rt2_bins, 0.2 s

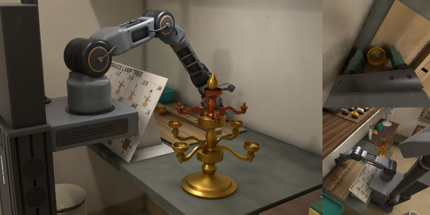R 662 45 35, 32 -38 -87, -76 -65 0, 62. Base. Camera -419 -1151 533, 53 80 -28, 84 -55 1

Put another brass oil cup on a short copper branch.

0 128 128 128 127 128 128 87 128 128 128
